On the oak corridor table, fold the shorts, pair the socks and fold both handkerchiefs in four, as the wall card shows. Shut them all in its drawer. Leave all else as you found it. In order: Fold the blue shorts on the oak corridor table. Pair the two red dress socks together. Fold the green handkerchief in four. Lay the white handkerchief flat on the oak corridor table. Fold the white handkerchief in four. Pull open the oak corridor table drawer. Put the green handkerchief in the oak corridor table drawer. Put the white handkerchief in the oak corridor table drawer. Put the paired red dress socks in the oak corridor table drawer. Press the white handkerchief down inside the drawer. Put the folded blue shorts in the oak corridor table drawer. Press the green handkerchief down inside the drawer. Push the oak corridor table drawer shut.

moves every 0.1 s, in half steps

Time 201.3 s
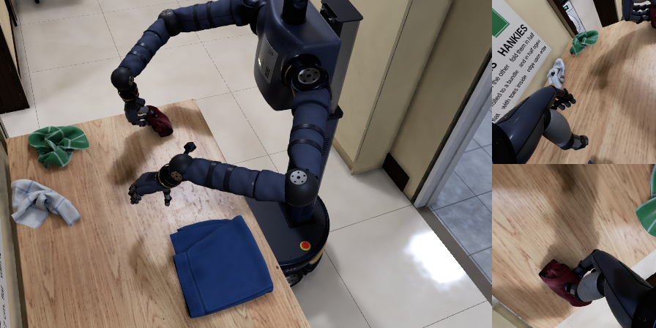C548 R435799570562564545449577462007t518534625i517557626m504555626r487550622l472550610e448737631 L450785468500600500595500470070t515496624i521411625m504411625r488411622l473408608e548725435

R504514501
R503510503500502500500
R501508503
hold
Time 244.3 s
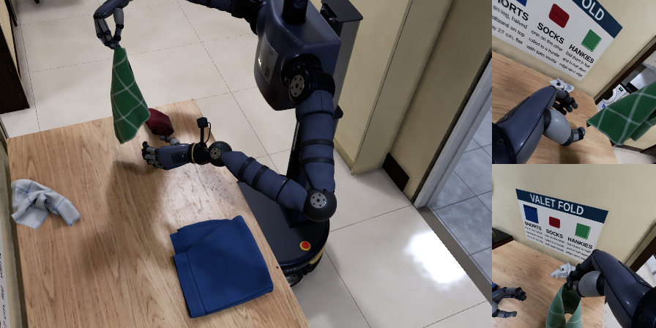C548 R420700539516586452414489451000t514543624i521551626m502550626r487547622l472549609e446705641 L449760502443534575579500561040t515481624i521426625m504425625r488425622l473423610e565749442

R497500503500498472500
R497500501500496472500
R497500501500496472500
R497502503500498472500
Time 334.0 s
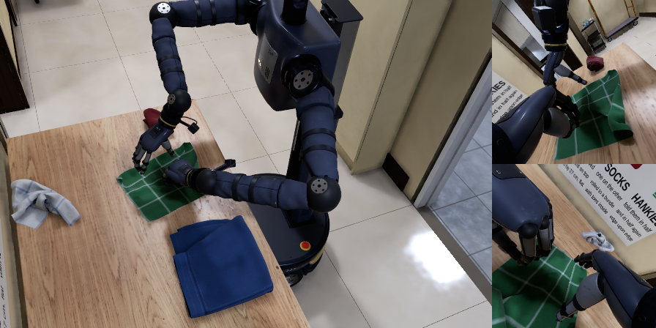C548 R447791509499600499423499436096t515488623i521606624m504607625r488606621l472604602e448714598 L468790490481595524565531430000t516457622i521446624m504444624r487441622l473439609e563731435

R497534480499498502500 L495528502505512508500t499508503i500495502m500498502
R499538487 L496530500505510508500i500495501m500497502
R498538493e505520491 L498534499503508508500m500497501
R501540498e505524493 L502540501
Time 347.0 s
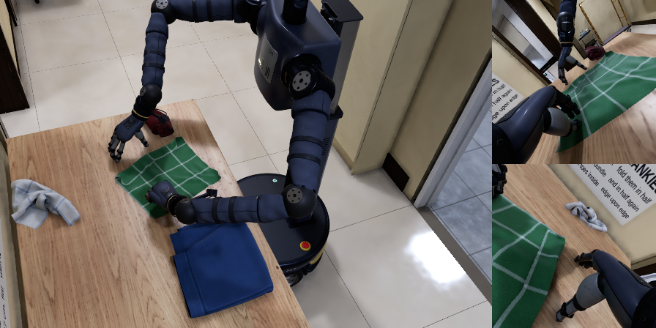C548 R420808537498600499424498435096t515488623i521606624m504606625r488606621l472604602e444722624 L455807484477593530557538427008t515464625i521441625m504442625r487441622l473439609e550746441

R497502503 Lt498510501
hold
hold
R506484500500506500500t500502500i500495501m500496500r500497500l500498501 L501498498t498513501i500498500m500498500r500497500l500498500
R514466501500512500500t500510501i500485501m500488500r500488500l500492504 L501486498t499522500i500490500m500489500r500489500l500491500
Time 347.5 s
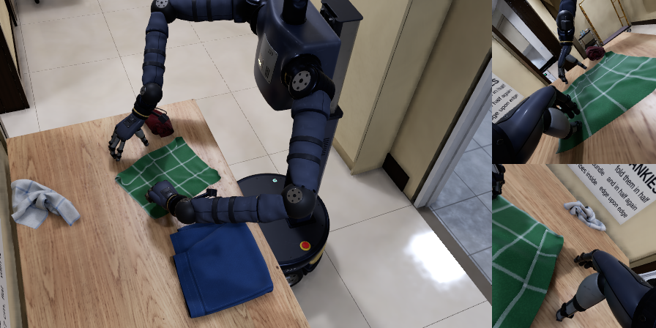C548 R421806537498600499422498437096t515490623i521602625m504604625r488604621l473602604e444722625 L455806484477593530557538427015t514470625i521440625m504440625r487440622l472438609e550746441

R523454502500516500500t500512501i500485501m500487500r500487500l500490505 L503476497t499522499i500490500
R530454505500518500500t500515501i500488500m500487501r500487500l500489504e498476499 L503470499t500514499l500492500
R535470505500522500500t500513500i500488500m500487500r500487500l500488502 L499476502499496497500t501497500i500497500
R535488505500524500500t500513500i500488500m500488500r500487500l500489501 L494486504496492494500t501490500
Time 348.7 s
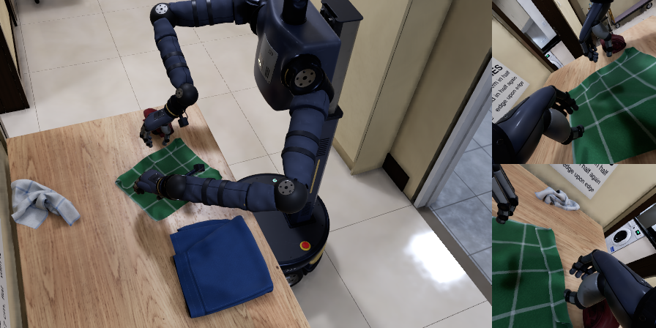C548 R444798539498600499401498487029t515525624i521568625m504570625r488571621l473573609e445723616 L446799486485597517574522436030t515476624i521431625m504431625r487431622l472428609e544737439

R544500498500526500500i500501500 L470494512492488493500e464482503
R544500498501526498500m500501501 L469496514492488493500
R542500497501526498500m500501500 L470496512492488493500
R543500495502524501500 L473496515494488493500
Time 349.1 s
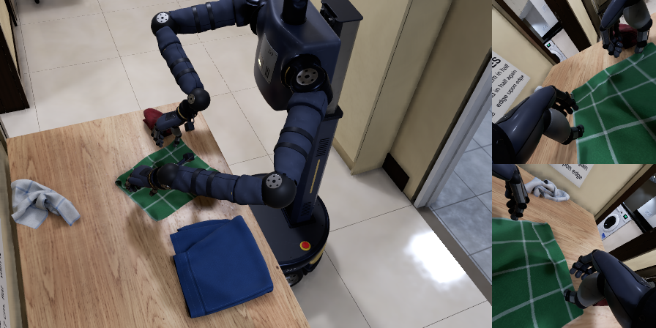C548 R453798538498600500400498506032t515523624i521570625m504570625r488571621l473573609e447727608 L440798488489599510580515442030t515476624i521431625m504431625r487431622l472428609e536735440

R543500493502524501500 L473496515494488493500
R542500493500526500500 L475498516493488491500
R540500492500526500500 L474498518493488491500
R537500493500526500500e517520462 L477498521492490493500
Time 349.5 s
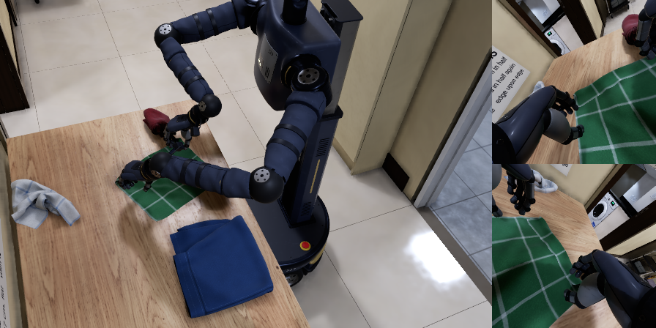C548 R462798536498600500403498525032t515523624i521570625m504571625r488571621l473573609e450732599 L435798492495600505586507449030t515476624i521431625m504431625r487431622l472428609e528733443

R535500492501526498500e517516462 L480498524494490493500
R533502492501524498500e517508462 L484500524494490493500
R530514490500516500500 L491512524495492496500
R523524490e518530481 L495524524
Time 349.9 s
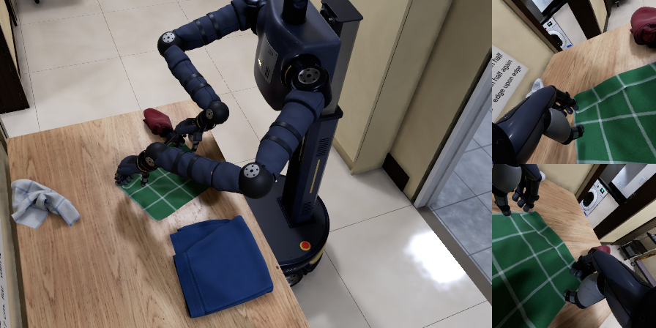C548 R469799534498600501408498538032t515523624i521570625m504571625r488571621l473573609e453735592 L432799497498600501589502454030t515476624i521431625m504431625r487431622l472428609e522733446

R518528492e516538491 L498528521
R513522494e514534497 L499522514
R506514496e507516498 L501512509
Re503504499
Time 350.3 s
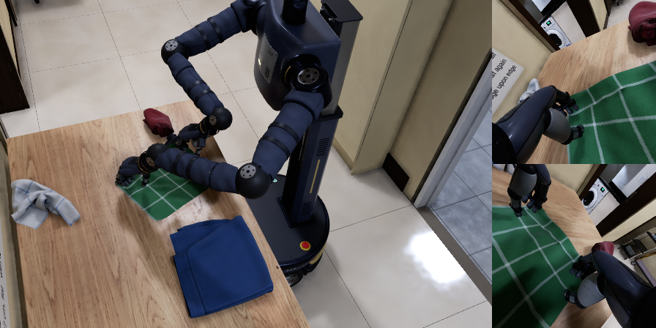C548 R471803533498600501408498538032t515523624i521570625m504571625r488571621l473573609e456742591 L432803499498600501589502454030t515476624i521431625m504431625r487431622l472428609e520736448

hold
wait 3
L500500500
R499500502
hold
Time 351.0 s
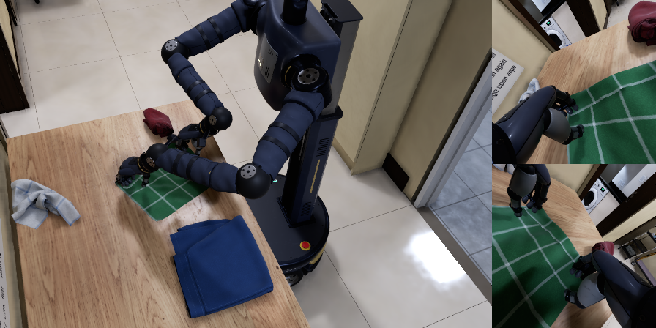C548 R471803533498600501408498538032t515523624i521570625m504571625r488571621l473573609e456742591 L432803499498600501589502454030t515476624i521431625m504431625r487431622l472428609e520736448

hold
hold
R503502499 L504504495t500497500i500501500m500501500r500501500l500501500
R505508498e508520501 L505508491t501493499i500503500m500502500
R506514496e512530502 L506514490t500498500i500501500m500501500
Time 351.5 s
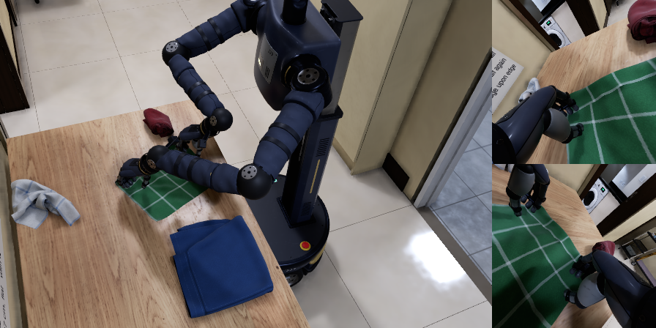C548 R472805533498600501408498538032t515523624i521570625m504571625r488571621l473573609e457743591 L433804498498600501589502454025t515472624i521433625m504432625r487431622l472429609e521736447

R503516497e510524502 L505516491t500501500
R503516499e510522502 L504516495
R502516501e509522504 L501514498
R500512500e507518505 L500514500
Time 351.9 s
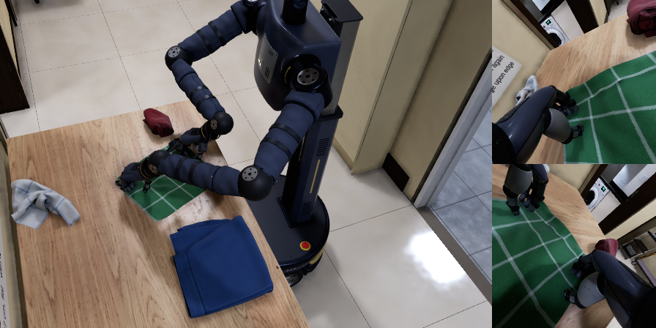C548 R472808532498600501408498538032t515523624i521570625m504571625r488571621l473573609e459748592 L433808497498600501589502454027t515474624i521432625m504432625r487431622l472429609e522737447

R500508500e505514504 L500510500
hold
R499508502 L500506500
hold
Rt501499500
Rt500503500i500496500m500496500r500496500l500496500 Lt500497500i500504500m500504500r500505500l500504500
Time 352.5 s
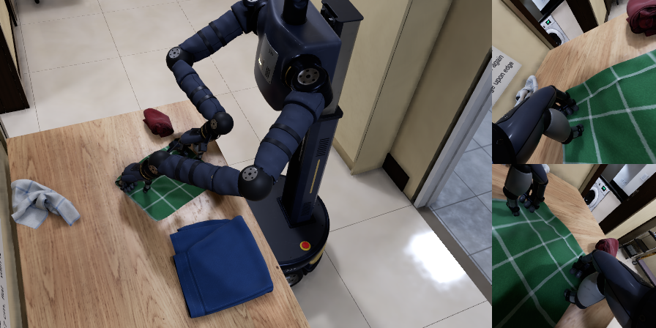C548 R472808532499600500408499538032t515524624i521570625m504571625r488571621l473573609e459750592 L433808497498600501589502454027t515474624i521432625m504432625r487431622l472429609e522738448

Rt500504500i500495500m500495500l500495500 Lt500496500i500505500m500505500r500506500l500505500
Ri500495500r500495500l500495500 Li500505500m500505500r500506500l500505500
Rt500504500i500495500m500495500r500496500l500495500 Lt500496500i500505500m500505500r500506500l500505500
Rt500504500i500495500m500495500r500496500l500495500 Lt500496500i500505500m500505500r500506500l500505500
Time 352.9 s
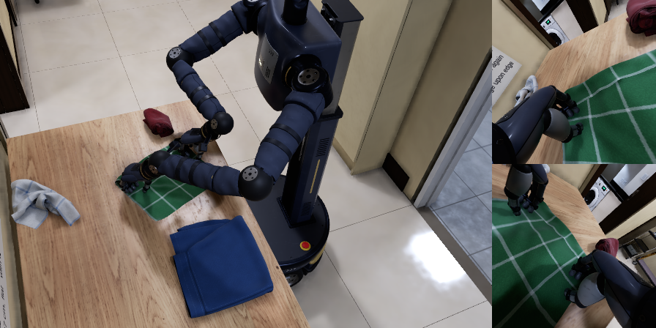C548 R472808532499600500408499538024t515526624i521565625m504565625r488566621l473568609e459750592 L433808497498600501589502454018t515471624i521438625m504438625r487439622l472435609e522738448

Rt500504500i500495500m500495500r500496500l500495500 Li500505500m500505500r500506500l500505500
Rt500505500i500495500m500495500r500496500l500495500 Lt500496500i500505500m500505500r500506500l500505500
Rt500505500i500495500m500495500r500496500l500495500 Lt500496500i500505500m500505500r500506500l500505500
Rt500506500i500495500m500495500r500495500l500495500 Lt500495500i500506500m500505500r500506500l500505500
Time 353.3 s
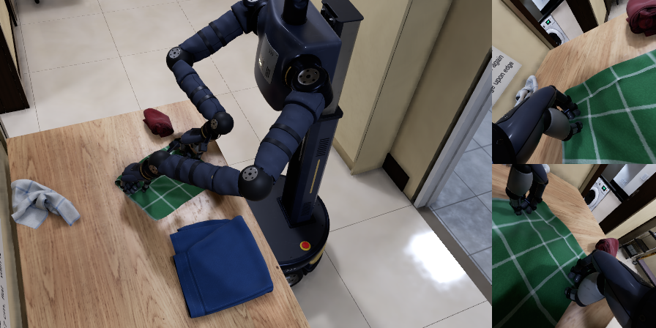C548 R472808532499600500408499538015t515528625i521558626m504559625r488561621l473561609e459750592 L433808497498600501589502454009t514468624i521444626m504444625r487446622l472442609e522738448

Rt500506500i500495500m500495500r500495500l500495500 Lt501495500i500506500m500505500r500506499l501505500
Rt501506500i500494500m500495500r500495500l500495500 Lt501495500i500506499m500505500r500505499l501505500
Rt501506500i500494500m500495500r500495500l500495500 Lt501494500i500507498m500506500l500505500
Rt501507500i500494499m500495500r500495500l500495500 Lt500494500l500505500
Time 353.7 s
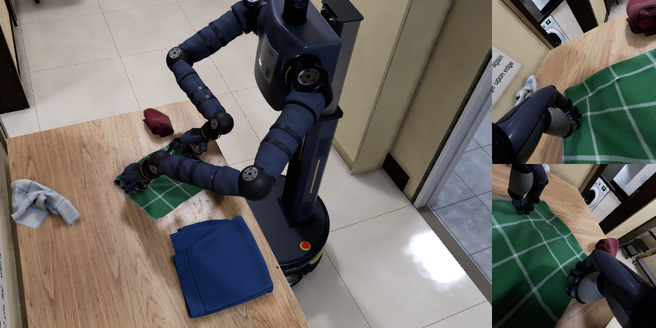C548 R472808532499600500408499538004t515533625i521552626m504552625r488555622l472555609e459750592 L433808497498600501589502454000t515463625i521451625m504450626r487453621l472448609e522738448

Rt500507500i500495499m500495500r500495500l500495500 L500506500t500494500
Rt500507500m500496500r500495500l500496500 Lt500492499
Rt501508498i499497499m500498499r500495500 Lt501492499
Rt502520492i498490496m501495497r500497500 Li499500500m500502499
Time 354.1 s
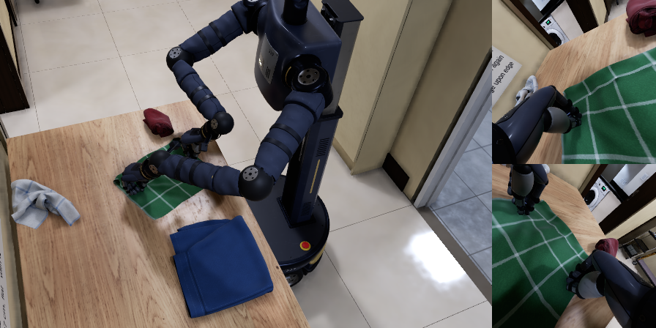C548 R472808532499600500408499538000t514538625i521549625m504548625r488548622l472550609e459750592 L433808497498600501589502454000t514460626i522451625m504452626r487453621l472451609e522738448

Rt504531485i497483492m501492495 Lt502484494i498507497m501505497
Rt505533483i498481490m501491495 Lt503472487i498514494m501508496
Ri498482491 Lt505466482i498519491m501510494
Rt505529485
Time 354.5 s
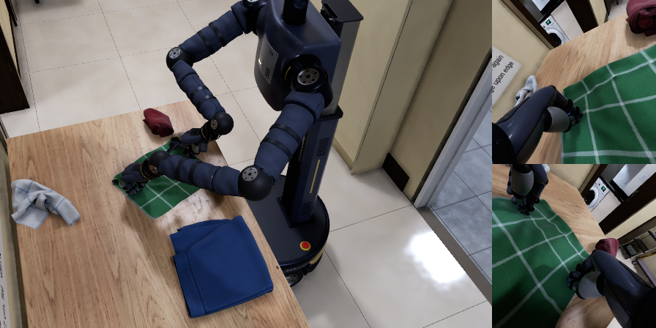C548 R472808533498600500408498538000t514543623i521548625m506547624r488547622l472549609e459750592 L433808497498600501589502454000t515454623i524451625m505454625r487453621l472451609e522738448

R498506499m499492496 L501504498i495517492
Lm499509495
Li497520491
hold
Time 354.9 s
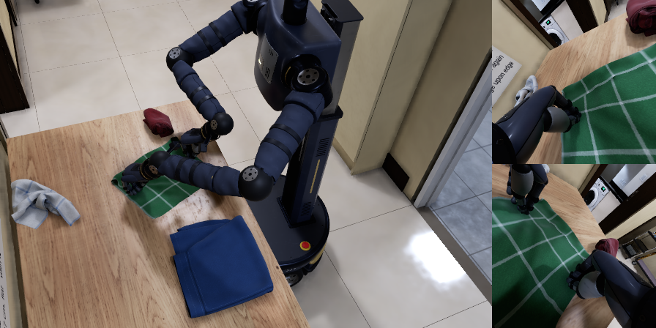C548 R472808532498600501408498538000t513544623i521548625m503546624r488547622l472549609e459750592 L433808497498600501589502454000t515454623i522449626m506454625r487453621l472451609e522738447

hold
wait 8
Le496494500
R500500500 L500498500
R500488500e493482495 L500488500
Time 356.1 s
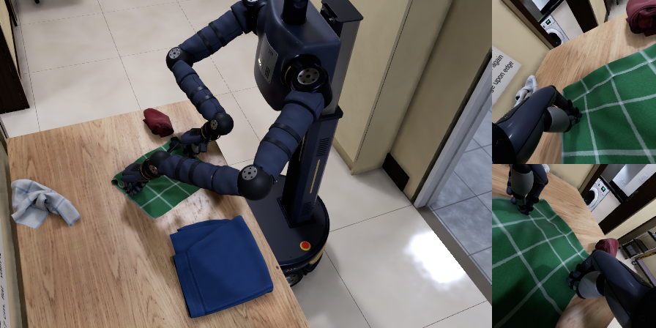C548 R472808533498600501408498538000t513545623i521548625m503546625r488547622l472549609e459750592 L434808497498600501589502454000t515454623i522450626m506453625r487453621l472451609e521737447

R500474500e487466490 L498474499
R500462500500498500500e484456492 L497460501
R499456502500496500500e483454493 L502454501500498500500
R497454503500492500500e483456500 L501452498500496500500
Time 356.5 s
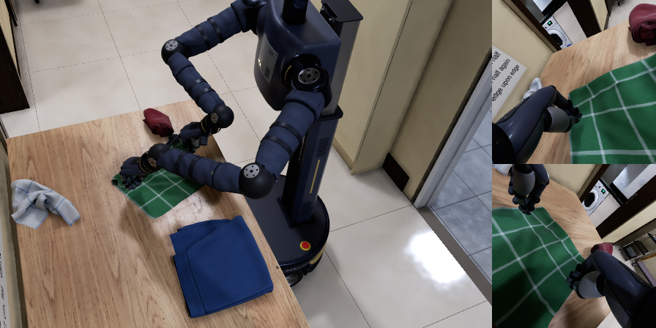C548 R472800533498600500407498536000t513545623i521548625m503546625r488547622l472549609e456742590 L433800497498600501589502455000t515454623i522450626m506453625r487453621l472451609e522733446

R495454502500488500500t504513495i499493497m502500499r500504500l500504500e483462504 L501456496500494500500t500504501i499499500m497496500r500496500l500496500
R492454503500486500500e484462507 L502456494500494500500t499504500m497495500
R492458505501488498500e483450506 L504458495501496498500t499504500i500499500m497495501
R492462505500490500500t503514494m500498498e484440502 L503460493500496500500t500500499i500502499m499498501
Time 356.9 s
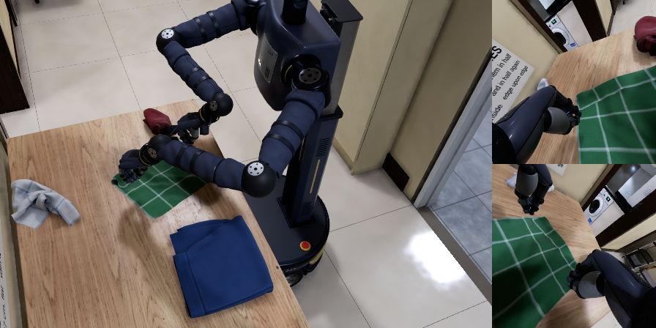C548 R470790533498600500404498528000t514544623i521551626m504549625r488551622l472553609e453732592 L434790496498600501591502458000t514457623i522448626m503449625r487449621l472448609e524729444

R492468503500492500500t502508496i500494497m500499499e486442503 L502468494500496500500t500498499i500503499
R492476503500494500500t501500499i500499499m499501500e494456500 L502478494
R495486502502496501500t501499499e496472500 L501486496500498500500
Ri500499500 Lm500501499
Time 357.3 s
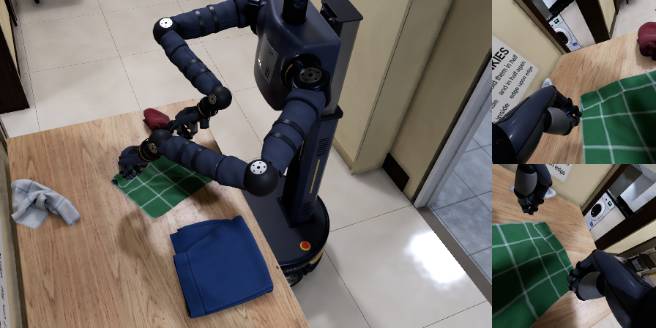C548 R469786534498600501403498524000t514542623i521551625m503549625r488551622l472553609e451723592 L434786495498600501592502460000t513456623i522449626m503449626r487449621l472447609e525727443

L500498500
Rt500501500
L500500500m501501500
Rm501500500
Rt501502499i500498499
L500502500m500502499
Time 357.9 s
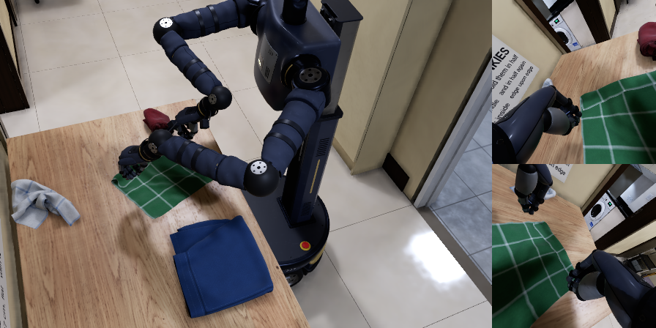C548 R469786534498600501403498524000t514542623i522551625m504550625r488551622l472553609e451722592 L434786495498600501592502460000t513456623i522449626m504449626r487449621l472447609e525727443

Rt501502500m500499500
hold
L499500502
Ri499498500
L499500502
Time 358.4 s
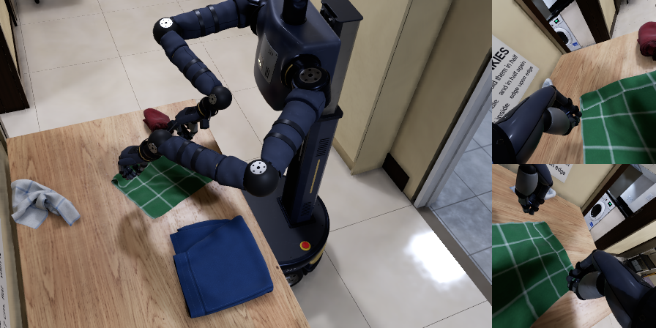C548 R469786534498600501403498524000t514542623i522551626m504550625r488551622l472553609e451722592 L434786495498600501592502460000t513456623i522449626m503449626r487449621l472447609e524727443

R498508499t500494501i501506501m500508501r499508501l499507502e501498498 L499508504t501505501i501495501m500495501r500493502l499493501
R498516499499504497500t500477502i502523502m499524503r499522502l498518503e501496496 L498516506500502500500t501521502i501481502m500485501r500484502l498483502
R498524499499508497500t501469501i501533501m500532501r500531501l498531501e501502496 L497526507501504498500t501530502i501475501m499473502r500474501l499474501
R496530499500508500500t500469500i500532498m500530499r501530499l500526498e505516493 L496532509501504498500t500528500i499478500m501474499r500474499l500479500
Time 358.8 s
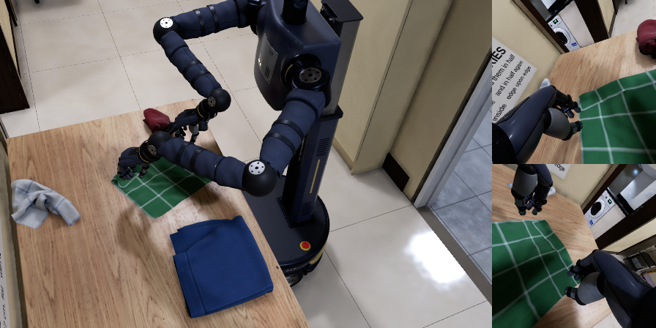C548 R469789534499600500404499526033t514523625i523570628m503571628r487571624l470572613e451722591 L434789496498600501591502459025t514474625i523433628m503435627r487434623l470431611e523728444

R496534499500508500500t501481499i498518497l501516497e504532500 L496534511500504500500t500517499i498484498l501488499
R498536499500510500500i498508498l503508498e506538500 L498534512m501492498l502491498
R498536499500510500500m500503499l501507498e507544503 L496534511498504499500t501502500
R498534499500508500500l501506498e511552504 L496534511
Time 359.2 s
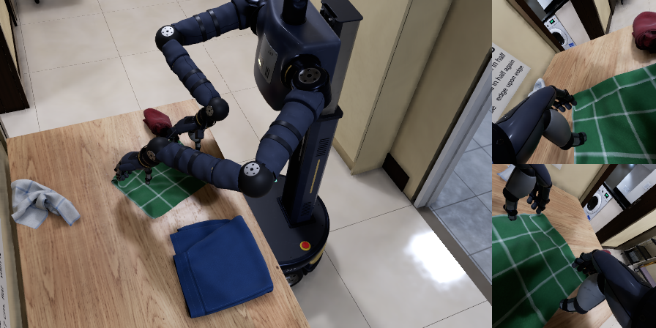C548 R468797533499600501406499533070t515504624i521589625m504589625r488589622l472589609e452730591 L433797498499600500590501456058t514490624i522417626m504417625r487416622l472415609e521732446

R496530499500508500500 L496530511500504500500
R498526499498508499500 L496526509
R500520500 L500520506500502500500
R498514499500504500500e505522504 L500514504500502500500
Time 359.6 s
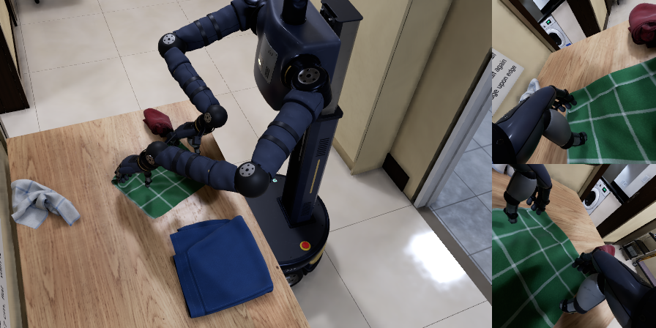C548 R467802533499600500407499537071t515504624i521589625m504589625r488590622l473591608e454736592 L432803500499600500589501454058t515490624i522417626m504417625r487416622l473414609e520735448

R500508500 L499508502
hold
hold
R500500500
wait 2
L500498500
hold
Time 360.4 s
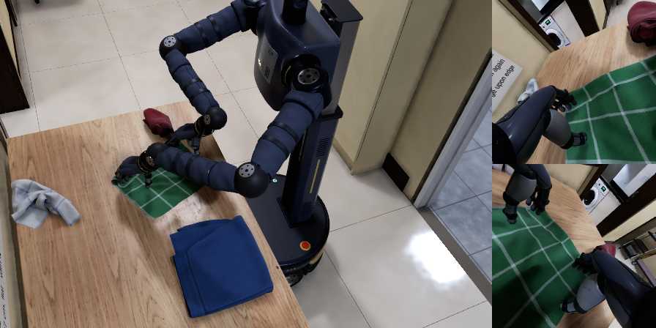C548 R467804533499600500408499538071t515504624i521589625m504589625r488590622l473591608e455739592 L432804500499600500589501454058t515490624i522417626m504417625r487416622l473414609e519735448

hold
hold
R500506500 L500506500
R500514500 L500514500
R500518500 L500518500
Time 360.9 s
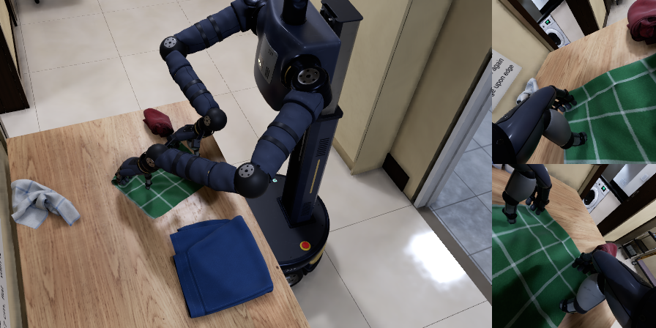C548 R467805533499600500408499539071t515504624i521589625m504589625r488590622l473591608e455739592 L432805500499600500589501454058t515490624i522417626m504417625r487416622l473414609e519736448

R500518500e506520507 L500516500
R502516501 L500516500
R501516503 L501516503
R500510500 L501510503
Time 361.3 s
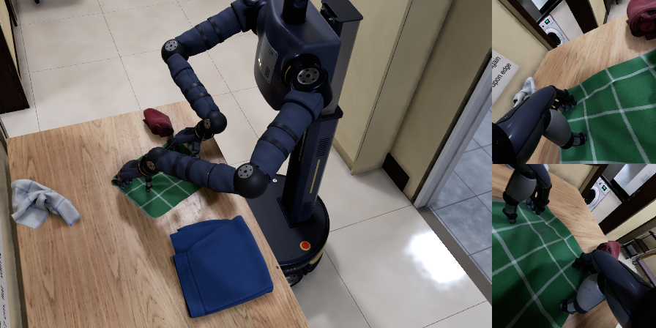C548 R467808533499600500408499538071t515504624i521589625m504589625r488590622l473591608e456743592 L432808500499600501589501454058t515490624i521417626m504417625r487416622l473414609e519737449

Rt500501500
Rm501500501
Li499500500
Rt500505500i500496500m501496501r500497500l500496501 Lt500495500i499504500m500504500r500504500l500505500
Rt500506500i500495500m500495500r500496500l500495501 Lt500494500i500505500m500505500r500505500
Ri500495500r500496500l500496500 Lr500505500l500505500
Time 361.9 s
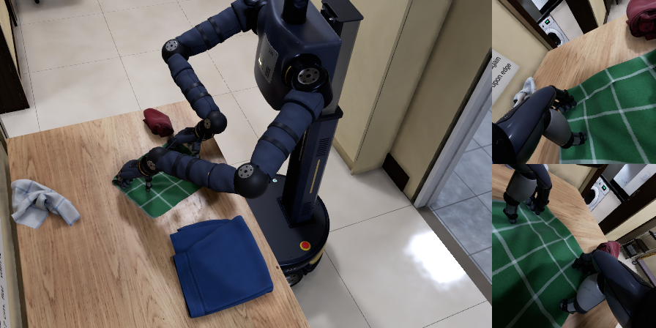C548 R467808533499600500408499539067t515505624i521586625m504588625r488587622l473586610e456743592 L432808501499600501589501454053t515488624i521419626m504420625r487419622l473418609e519737449

Rt500506500i500495500m500495500r500496500l499500499 L501506498t500495500i500505500m500505500r500505500l500505500
Ri500495500m500495500r500495500l499502498 Lt500496500i500505500m500505500r500505500l500505500
Rt500506500i500495500m500495500r500495500 Lt500496500i500505500r500505500l500505500
Rt500506500i500495500m500495500r500495500 Lt500495500i500505500m500504500r500506500l500505500
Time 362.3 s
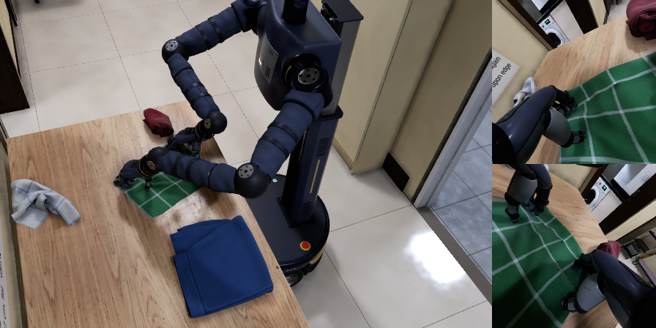C548 R468808533499600500408499538058t515508624i521581625m504582625r488582622l473584610e456743592 L432808500499600501589501454045t515485624i521424626m504425625r487425622l473424609e519737449

Ri500495500m500495500r500495500l500497499 Li500506500m500504500r500506500l500505500
Rt500506500i500495500m500495500r500495500l500494500 Lt500495500i500506500m500504500r500506500l500505500
Rt500506500i500495500m500495500r500495500l500494500 Lt500495500i500506500m500504500r500506500l500505500
Ri500495500m500496500r500494500l500494500 Lt500495500i500506500m500504500r500506500l500505500
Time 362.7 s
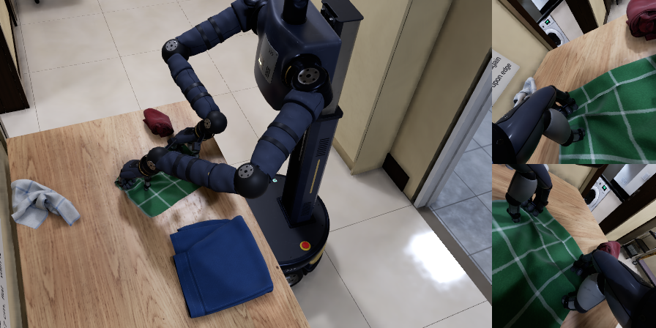C548 R468808533499600500408499538049t514512624i521576625m504576625r488576622l473579609e456743592 L432808501499600501589501454036t515481625i521429626m504430625r487433622l473430609e519737449

Rt501505500i500495500m500496500r500494500l500494500 Lt500494500i500506500m500504501r500506500l500505500
Rt501505500i500495500m500496500r500494500l500494500 Lt500494500i500506500m500504501r500506500l500505500
Rt501505500i500495500m500496500r500494500l500494500 Lt500493500i500507500m500505500r500506500l500505500
Rt500505500i500495500m500496500r500494500l500495500 Lt500493500i500507500m500506500r500506500l500505500
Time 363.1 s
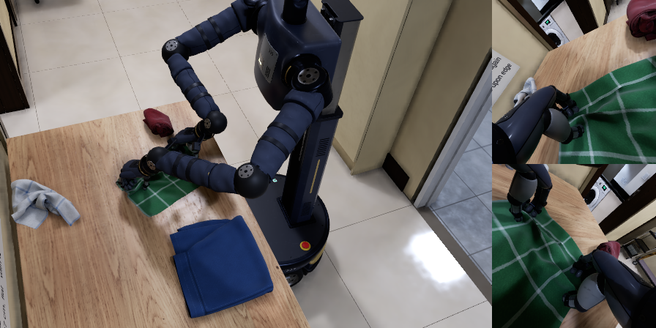C548 R468808533499600500408499538041t515516624i521572625m504571625r488568622l473572609e456743592 L432808501499600501589502454025t515475625i521436626m504436626r487440622l472437609e519737449

Rt500505500i500495500m500496500r500494500l500495500 L501506496t500493500i500507500m500506500r500506500l500505500
Rt500505500i500495500m500496500r500494500l500495500 Lt500493500i500508500m500506500r500506500l500505500
Rt500505500i500495500m500496500r500494500l500495500 Lt500493499i500508499m500506499r500506499l500505500
Rt500506500i500495500m500496500r500494500l500496500 Lt500493500i500508499m500506500r500506499l500505500
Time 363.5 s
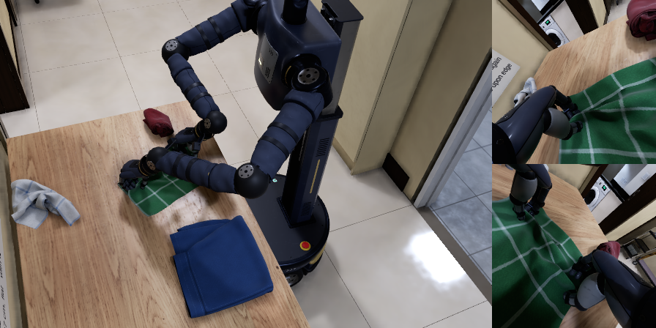C548 R467808533499600500408499539032t515519624i521567625m504566625r488560622l473566609e456743592 L432808500499600501589502454009t515467625i521444626m504443625r487448622l472443609e519737449

Ri500495500m500496500r500494500l500496500 Lt500494500i500508499m500505500r500505500l500505500
Rt501506500i500494500m500496500r500494499l500496500 Lt500494500i500506499m500505500l500505500
Rt501506500i500494500m500496500r500494499l500496500 Lt500492500i500506499m500505500l501505500
Rt500506500i500494500m500496500r500495500l500496500 Lt500491499m500505500
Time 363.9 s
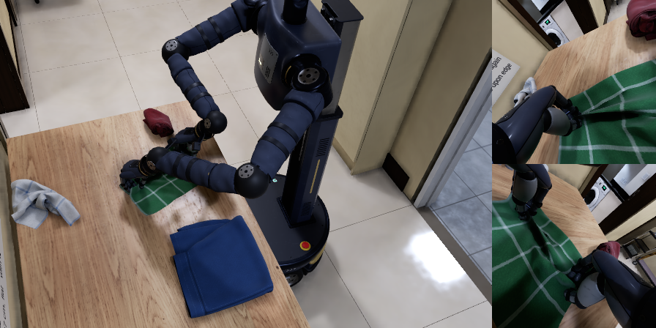C548 R467808533499600500408499539022t515524624i521561626m504561625r488553621l472560609e456743592 L432808500499600501589501454000t515464626i522449626m504449626r487453622l472449609e519737449

Rt500506500i500494500m500496500r500496500l500496500 Lt501489497i499506498m500502499
Rt500506500i500493499m500495500r500496500l500496500 Lt502477491i498514495m501506497
Rt500506500i500493499m500495500l500496500 L498508499t504466484i497520491m501509495
Rt500506500i500494499m500495500l500495500 Lt505462481i497521490m501510495
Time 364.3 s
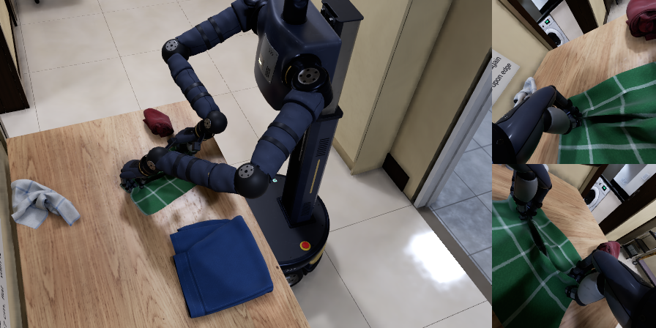C548 R468808533499600500408499538009t515530624i521553625m504556625r488548622l472555609e456743592 L432808500499600501589501454000t515462626i522449626m504450626r487453622l473451609e519737449

Rt500506500i500496500m500495500l500495500
R497508503t500507500i500496500m500495500l500495500
Rt500507500i500496499m500495500
Rt500503500i500499500m500499500
